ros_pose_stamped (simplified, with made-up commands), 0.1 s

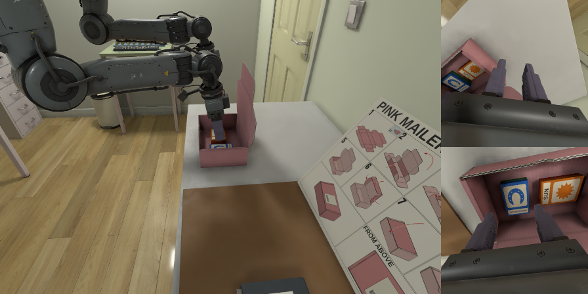R 369 -47 99, 15 0 -99, -1 100 -1, 64. L 370 204 155, 17 -1 -98, 72 68 12, 30. Base. Camera 308 -689 495, 9 81 -58, 99 -10 0
right_pose: {position: {x: 0.3694, y: -0.0466, z: 0.0988}, orientation: {x: -0.005, y: 0.997, z: -0.003, w: 0.074}}
right_gripper: {position: 0.0643}
left_pose: {position: {x: 0.3697, y: 0.2043, z: 0.1554}, orientation: {x: 0.396, y: 0.914, z: 0.031, w: 0.081}}
left_gripper: {position: 0.0301}
base: {forward: 0.0000, left: 0.0000, turn_left: 0.000}

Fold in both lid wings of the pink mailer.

right_pose: {position: {x: 0.3702, y: -0.0601, z: 0.1271}, orientation: {x: -0.070, y: 0.995, z: -0.010, w: 0.076}}
right_gripper: {position: 0.0613}
left_pose: {position: {x: 0.3704, y: 0.2037, z: 0.1558}, orientation: {x: 0.398, y: 0.913, z: 0.030, w: 0.081}}
